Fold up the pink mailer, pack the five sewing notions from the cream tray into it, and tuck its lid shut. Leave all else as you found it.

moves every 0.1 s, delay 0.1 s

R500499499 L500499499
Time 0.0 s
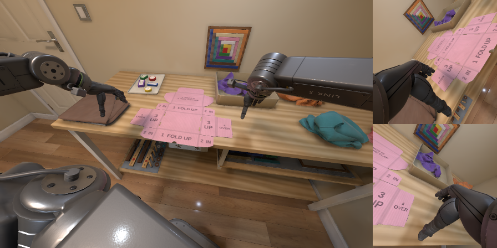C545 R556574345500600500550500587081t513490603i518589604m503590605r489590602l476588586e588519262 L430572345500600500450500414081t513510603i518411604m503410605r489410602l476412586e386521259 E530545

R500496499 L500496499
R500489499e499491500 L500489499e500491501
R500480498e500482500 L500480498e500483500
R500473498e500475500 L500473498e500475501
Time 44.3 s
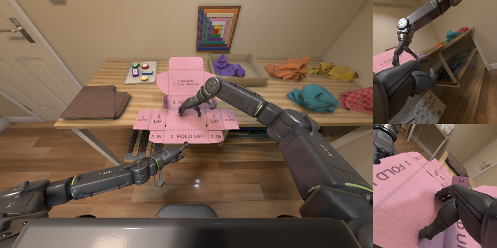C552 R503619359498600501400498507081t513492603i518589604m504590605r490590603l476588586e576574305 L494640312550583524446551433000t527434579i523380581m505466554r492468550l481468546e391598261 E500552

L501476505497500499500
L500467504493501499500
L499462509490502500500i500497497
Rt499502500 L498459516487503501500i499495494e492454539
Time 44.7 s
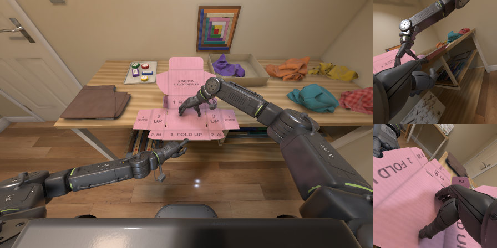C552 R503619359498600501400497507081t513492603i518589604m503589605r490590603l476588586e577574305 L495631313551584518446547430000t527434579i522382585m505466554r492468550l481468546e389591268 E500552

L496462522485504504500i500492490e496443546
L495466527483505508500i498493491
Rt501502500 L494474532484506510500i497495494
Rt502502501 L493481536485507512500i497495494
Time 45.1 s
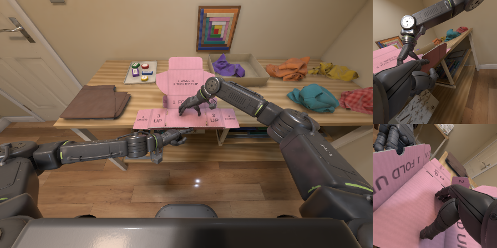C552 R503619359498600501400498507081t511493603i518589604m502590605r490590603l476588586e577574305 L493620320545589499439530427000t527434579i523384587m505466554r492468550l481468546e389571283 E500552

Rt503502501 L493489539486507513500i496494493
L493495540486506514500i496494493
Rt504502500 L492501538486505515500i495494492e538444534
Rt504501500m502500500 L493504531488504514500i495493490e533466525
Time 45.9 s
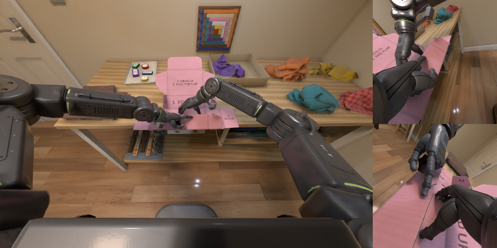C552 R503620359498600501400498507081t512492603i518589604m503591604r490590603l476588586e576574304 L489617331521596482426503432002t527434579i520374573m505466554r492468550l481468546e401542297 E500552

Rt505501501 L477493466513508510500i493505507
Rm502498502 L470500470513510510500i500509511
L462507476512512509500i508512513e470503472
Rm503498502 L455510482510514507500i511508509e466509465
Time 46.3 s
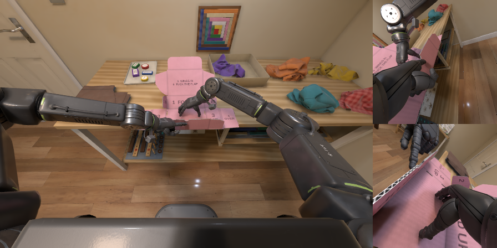C552 R503619359498600502400498507081t513492603i518589604m503591605r490590603l476588586e576574304 L479616322509600495419504441000t527434579i517383586m505466554r492468550l481468546e392541290 E500552

Rt504501500 L448512488508516503500i509501500e463512457
L443513492506517499500i502494494e461517449
Rm503497502 L440513498505518496500i498494493e464524446
L439512501504518494500i497495495e470528446
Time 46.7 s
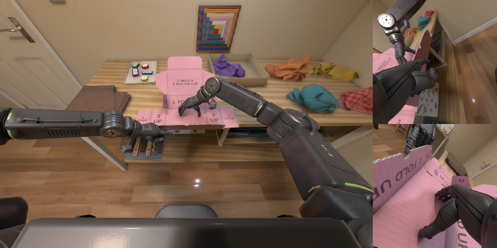C552 R503619359498600502400498507081t514492603i518589604m503591605r490590603l476588586e577574304 L461619319507600502410508458000t527434579i524382584m505466554r492468550l481468546e379546274 E500552

Rt502501500 L453509503504514494500e481521462
Le491512479
Rm503497502 L491501501
Rt501501500
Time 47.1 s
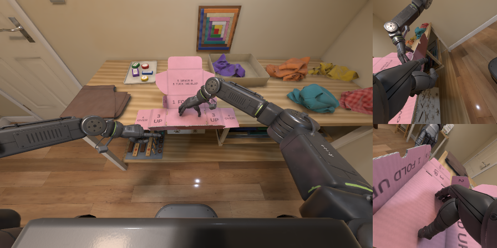C552 R503619359498600502400498507081t515492603i518589604m503591605r490590603l476588586e577574304 L450621320513599505406514469000t527434579i522379581m505466554r492468550l481468546e375552264 E500552

Rt500501500m503496502
hold
hold
Rt499502500
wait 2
Rm504495502 L487506509501505497500
Rt498501501 L476509520501510494500
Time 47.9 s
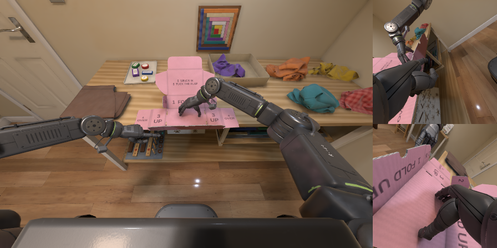C552 R503619359498600502400498508081t515492603i518589604m503591605r490590603l476588586e577574304 L449622320513599505406514469000t527434579i522379581m505466554r492468550l481468546e375552264 E500552

L475503535501514495500
L484492546500515499500
Rt498502500m504495502 L497484554500517503500e526498549
Rt498502500 L507483557500518506500e534496556
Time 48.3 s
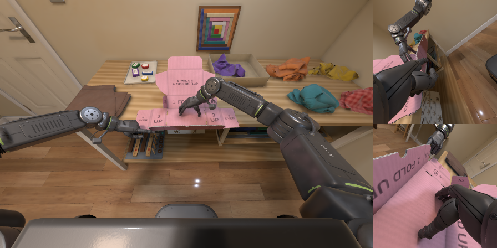C552 R503619359498600502400498508081t514492603i518589604m503590605r490590603l476588586e577574304 L443622331518598502403518484000t527434579i522379581m505466554r492468550l481468546e379555273 E500552

Rt497502500e497499502 L520487553500519506500i500500499e543497560
L531491546501519506500i498497495e548500558
L542495535501520506500i496496494e551500552
L548498522501520506500i494495493e549500543
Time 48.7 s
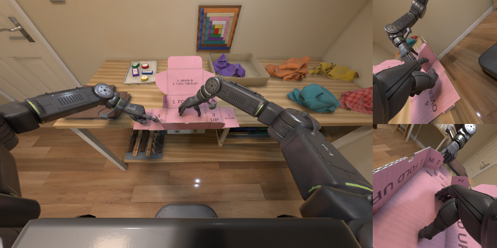C552 R503619359498600502400497508081t514492603i518589604m503590605r490590603l476588586e577573304 L449618348512599499401512507000t527434579i524380581m505466554r492468550l481468546e394554291 E500552

L549504506501519506500i494497496e542501533
Rt497502500m504495501 L543509493501516504500i496500500e529502520
L527508490501509502500i500504506
L508502492500501499500i506504507
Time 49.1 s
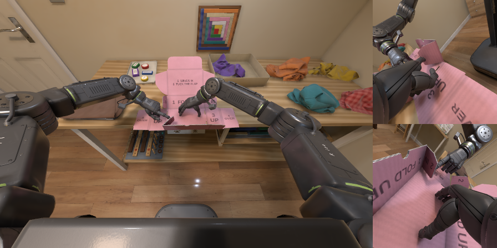C552 R503619359498600502400498508081t514492603i518589604m503590605r490590603l476588586e577573304 L463619350506600498404506528000t527434579i517377577m505466554r492468550l481468546e405555300 E500552

Rm504494502 L486493497500491496500i510505507
L470487498499485493500i511506506
L459488494499481491500i510505504
L455492487499480490500i505500499
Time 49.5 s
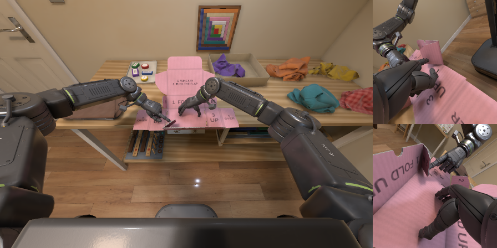C552 R503619359498600501400498508081t514492603i518589604m503591605r490590603l476588586e577573304 L459617349511599498402511519000t527434579i528383586m505466554r492468550l481468546e396554294 E500552

Rt496502500m504493502 L456497478499479491500i497497496e456502454
L461501469499479492500i492496496e458498450
L468504466498478493500i493497497e463498449
L475506466497478493500i496498498
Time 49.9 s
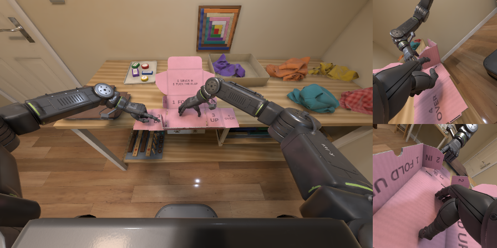C552 R503619359498600501400498508081t513492603i518589604m503590605r490590603l476588586e577573304 L446616342521598502402521495000t527434579i525381583m505466554r492468550l481468546e382554278 E500552

L482508468496479492500i498499499
L486509469495480492500
Rm502493503 L492511471493480490500
Rt498502500 L496512474493481490500
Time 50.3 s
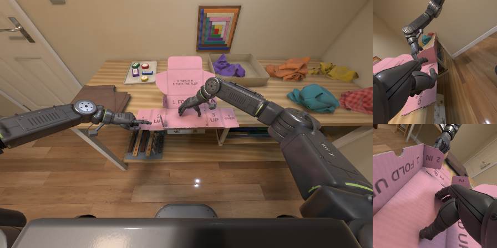C552 R503619359498600501400498508081t512492603i518589604m505590605r490590603l476588586e577573305 L439619331529596504409529470000t527434579i523380581m505466554r492468550l481468546e374555263 E500552

Rm501493503 L500509482494487492500
L501505491497493496500
Rt500501500m500494502 L501502497
hold
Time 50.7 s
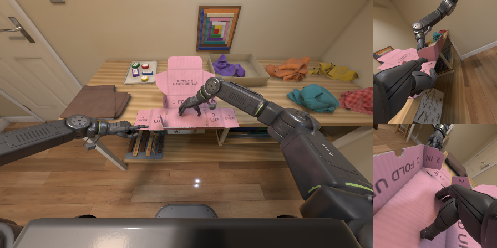C552 R503619359497600502400497507081t511493603i518589604m505589605r490590603l476588586e577573305 L439621326536593503417534455000t527434579i522380581m505466554r492468550l481468546e373556258 E500552

Rt501501500
Rm499494502
Rt502501501
hold
L502500500
Rt503501500m499495502
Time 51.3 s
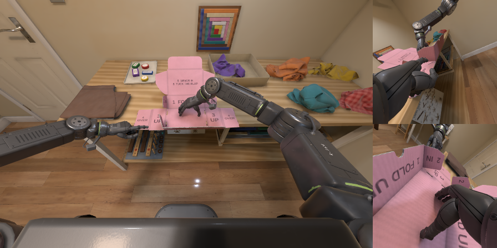C552 R503619359498600501400497507081t511493603i518589604m504589605r490590603l476588586e577573305 L439622326536593503417534455000t527434579i522380581m505466554r492468550l481468546e373556258 E500552

hold
Rt504501500
Rm498495502
hold
hold
Rm498496502
Rt503500501
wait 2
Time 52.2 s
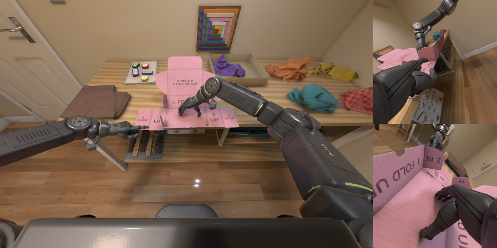C552 R503619359498600501400497506081t513493603i518589604m504589605r490590603l476588586e577573305 L439622326536593503417534455000t527434579i522380581m505466554r492468550l481468546e373556258 E500552

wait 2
Rt503501500m498497501
hold
Rt503500500
Rt503501500
hold
Rm498497502
hold
Rm498497502
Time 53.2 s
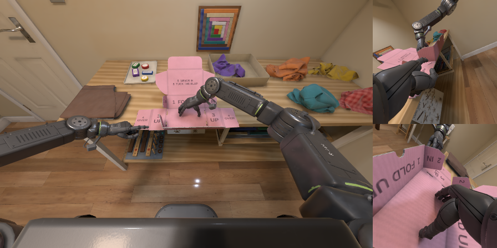C552 R503619359498600501400498506081t513493603i518589604m504589605r490590603l476588586e577573305 L439622326536593503417534455000t527434579i522380581m505466554r492468550l481468546e373556258 E500552

hold
hold
hold
Rm498498502
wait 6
L504505490499493496500
L507511481498487493500
Rm497498502 L508515477497483491500
L509516481497484492500
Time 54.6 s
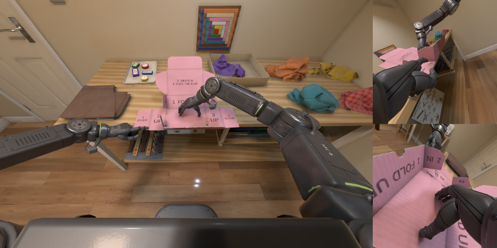C552 R503619359498600501400498506081t514493603i518589604m504589605r490590603l476588586e577573305 L441624322541591505423537448000t527434579i522380581m505466554r492468550l481468546e372557253 E500552

L508516485498486493500
Rt502501500 L507517489498489494500
L505520491499491495500
Rt501501500 L505523496499493497500
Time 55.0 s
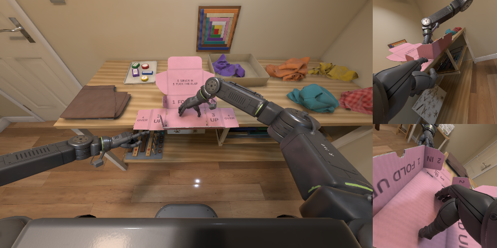C552 R503619359498600501400497506081t514493603i518589604m503590605r490590603l476588586e577573305 L444629318547588510435541436000t527434579i522380581m505466554r492468550l481468546e371562249 E500552

L505527505499495498500e506533494
Rm498498501 L506525515
L504518525
L503509529
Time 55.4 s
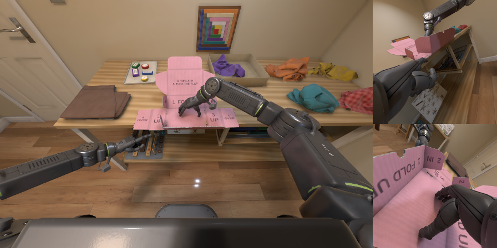C552 R503619359498600501400497506081t514493603i518589604m503590605r490590603l476588586e577573305 L445637320548587511440542432000t527434579i522380581m505466554r492468550l481468546e374573249 E500552

Rt500501500 L501503527
L500497522501500501500
L499488515502500502500
L497479511504500505500
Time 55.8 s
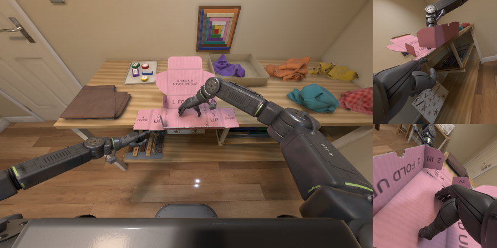C552 R503619359498600501400498506081t514493603i518589604m503590605r490590603l476588586e577573305 L446638328548587511440542432000t527434579i522380582m505466554r492468550l481468546e376575254 E500552

L496470510506502509500i500499499
Rt499501500 L496463514508506513500
L495458519508510515500i499498498
L495455523506514515500i499497497e500475518
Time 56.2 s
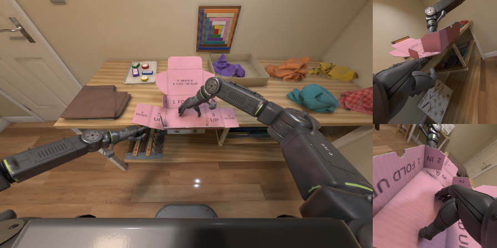C552 R503619359498600501400498506081t514493603i518589604m503590605r490590603l476588586e577573305 L444628332539591516433540438000t527434579i522381583m505466554r492468550l481468546e374567256 E500552

L495453525504517514500
Rm499498502 L499450525502519512500i501495494
L509448525501519509500i502495493
Rt498501500 L521450524499517508500i503496494
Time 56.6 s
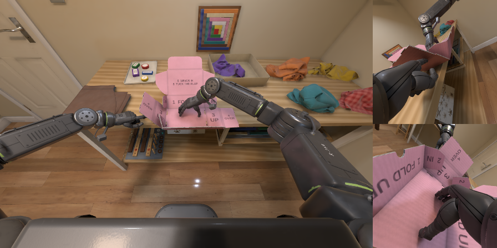C552 R503619359498600501400498506081t514493602i518589604m503590605r490590603l476588586e577573305 L442613340528595514417531454000t527434579i522379581m505466554r492468550l481468546e376561264 E500552

L530456523498514507500i504496494
L538467519497511506500i503496494
Rm498498502 L546482514498509506500i502496494e524494540
L549496509498507505500i499497494e525497537
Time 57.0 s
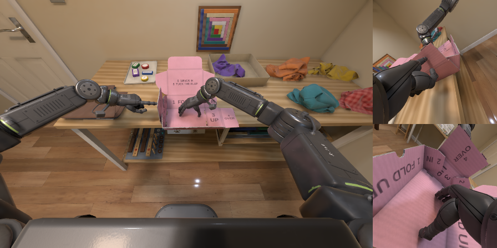C552 R503619359498600501400498507081t514493602i518589604m503590605r490590603l476588586e577573305 L452599347522597508408523468001t527434579i525375575m505466554r492468550l481468546e382560278 E500552

L545504506499505505500i497498497e524498532
Rt498501500 L530505503499503503500i495500499
L501500501500501500500i495500501
R501504500 L472496500501500497500i497504506
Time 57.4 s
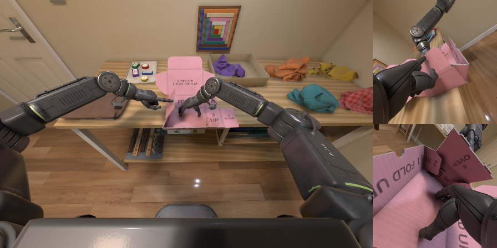C552 R503619359497600501400497507081t514493602i518589604m503590605r490590603l476588586e577573305 L465600349517598505405518473002t527434579i522374574m505466554r492468550l481468546e388559285 E500552

R502493502499501497500 L450494499501499496500i499511513
R506484505 L440498499501499496500i502511513
R513479506499503498500t500497501 L440504499501499497500i505512512
R526479505499505499500t501496501m501500499 L443512498501500498500i507507506e486500477
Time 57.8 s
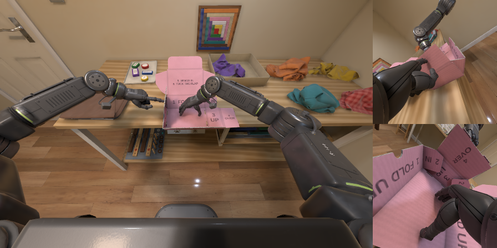C552 R505617359499600500400499507081t512493602i518589604m502588607r490590603l476588586e578571304 L450598348522597506406522473000t527434579i521384586m505466554r492468550l481468546e382560275 E500552

R544484504500507500500m502501498 L446521497i505500500
R559489505500508500500 L449521498500502502500i500493494
R567493505500508500500m501501499 L452508500499503504500i497492492
R569492504500508500500m500501500e537493480 L460487502498505507500
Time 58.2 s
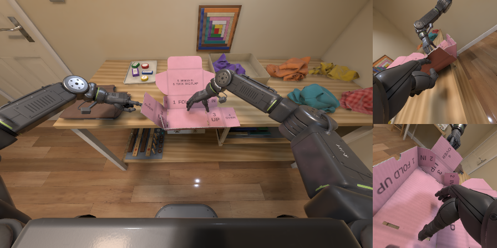C552 R519611361499600500401499515081t513489603i518589604m503589605r490590603l476588586e588569300 L431604348522597507406523474000t527434579i525383586m505466554r492468550l481468546e379560270 E500552

R569490501500507500500e535491480 L477466504497506509500i498497497
R568486498500507500500e534489478 L499452506497507511500i499496495
R567483494500506501500 L522446509498507512500
R566480489500505501500 L532453510498506511500e517475529
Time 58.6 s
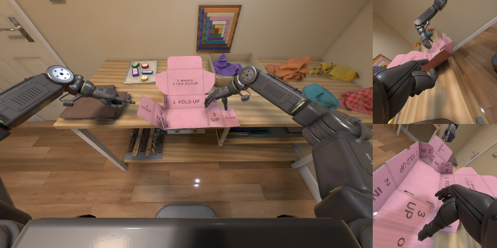C552 R541608362499600500403499523081t513489603i518589604m503590605r490590603l476588586e601566292 L424594349513599502403514480000t527434579i522380582m505466554r492468550l481468546e381555275 E500552

R565477485500504502500 L526469507e513480521
R555477484501503502500
R536484488 L504495499500500501500
hold
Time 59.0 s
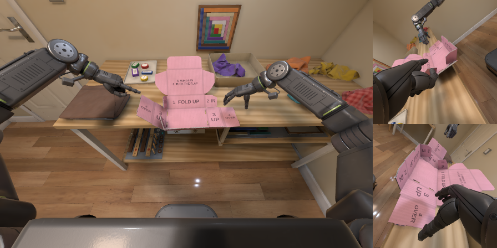C552 R561600358497600501404496528081t513489603i518589604m503590605r490590603l476588586e610563283 L431584352505600501401505484000t527434579i522380582m505466554r492468550l481468546e383550280 E500552

R504498498
hold
hold
hold
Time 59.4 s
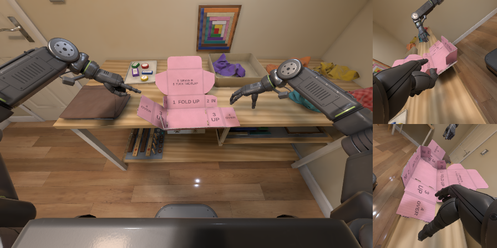C552 R564599357497600501404496528081t513489603i518589604m503590605r490590603l476588586e611563282 L431584352505600501402505484000t527434579i522380582m505466554r492468550l481468546e384550280 E500552

hold
hold
R499499499 L499499498
hold
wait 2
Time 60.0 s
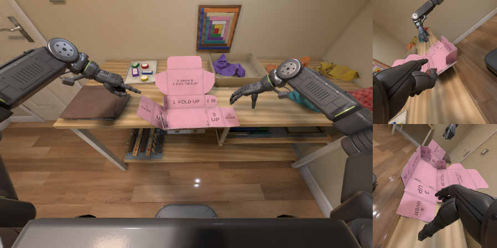C552 R564599357497600501404496528081t513489603i518589604m503590605r490590603l476588586e611563282 L431584351505600501402505484000t527434579i522380582m505466554r492468550l481468546e384550280 E500552

hold
Lt500504505i500501501m500501502
Lt498520519i498510510m500502514r500504506l500500502
Lt493544526i497518515m499484540r499498531l501503518
Lt488564520i496523516m499459547r498473551l499488540
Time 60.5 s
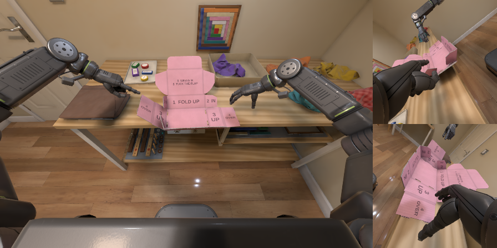C552 R564599357497600501404496528081t513489603i518589604m503590605r490590603l476588586e611563282 L431584351505600501402505484010t526452596i520390592m505468571r492472559l482470550e384550280 E500552

Lt489551509m499449536r498440544l495457541
Lt491537499i499512506m500462514r499443522l494445523
Lt495519496m500481501r499465502l497456502
Li500502501m500489499r500488498l500481496
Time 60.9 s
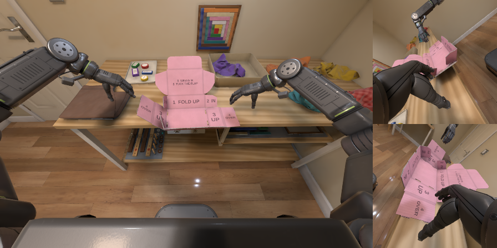C552 R564599357497600501404496528081t513489603i518589604m503590605r490590603l476588586e611563282 L431584351505600501402505484080t514506604i518410604m504418606r490414603l477421590e384550280 E500552

Ll500494497
Rt514506501i501509496m500491500r500495500l500494503 Ll500496498
Rt514515501i502512494m500483501r499487502l499490505
Rt510526502i502510495m499484501r498483502l496485506 Ll500498499
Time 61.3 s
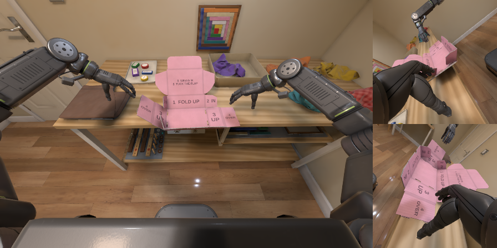C552 R564599357497600501404496528081t523495605i519596601m503581606r489584603l476583589e611563282 L431584351505600501402505484081t513511603i518411604m504411606r490410602l477412586e384550280 E500552

Rt502537499i502509494m499485499r497483501l497485505
Rt500538494i502510493m500484497r499483500l498485503
Rt501538486i501510493m501484497r500484498l501485502 Ll500499500
Rt501534480i501511491m501485495r502484497l503486501
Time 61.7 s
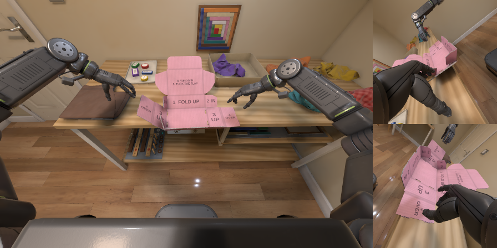C552 R564599357497600501404496528034t526538600i521608593m503561604r487563604l473564594e611563282 L431584351505600501402505484081t512511603i518411604m504411606r490410602l477412586e384550280 E500552

Rt500529475i501510491m501486494r502485496l504486499
Rt500521479i501508491m501486493r502485495l505487498
Ri501506494m500487492r502486493l505487497
Rt500505494m500488491r502487492l505488496
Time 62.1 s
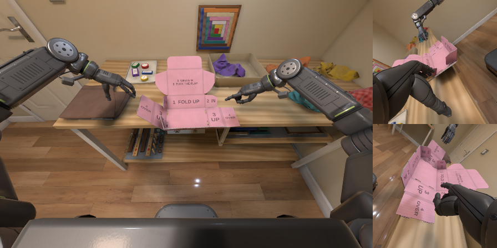C552 R564599357497600501404496528000t527569575i522619583m504544596r490544598l478547592e611563282 L431584351505600501402505484081t512511603i518411604m504411606r490410602l477413586e384550280 E500552

Rm500489490r502488491l505488495
Rt502500500m500490490r501489491l504488494
Rt504500499i500500499m500491489r501490490l503489493
Rt504500499m500492489r501490489
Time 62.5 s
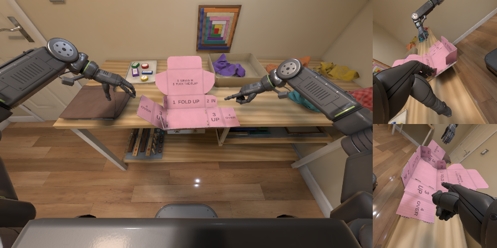C552 R564599357497600501404496528000t528570573i523621582m504530583r492529586l479532587e611563282 L431584351505600501402505484081t512511603i518411604m504411606r490410602l477413586e384550280 E500552

Rt504500498i500501498m501493488r501492489l506495495 L514498498500501501500
Rt503499499i500503496m501495489r501493489l506499496 L534495497500501503500
Rt497499502m500498492r501496491l504499496 L551493497500501504500
Rt494500502m500500494r501498492l504499496 L560494497500501504500
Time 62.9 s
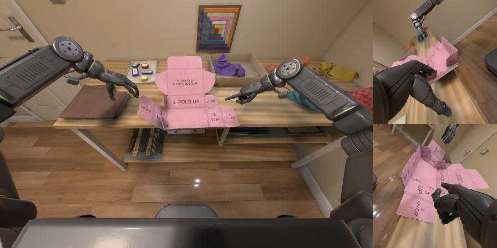C552 R564599357497600501404497528000t531570572i522620582m505524569r493520573l484527580e611563282 L440583351503600501401503484081t512511603i518411604m504411606r490410602l477413586e386549283 E500552

Rm500502495r500500494l504499496 L562497498500502503500
Rm500502495r500500495l504499496 L563500500e526496527
Rm500502496r500501495l504499496 L564504502e530496529
Rm500502496r500501495l504499496 L564509504500501500500e534498530
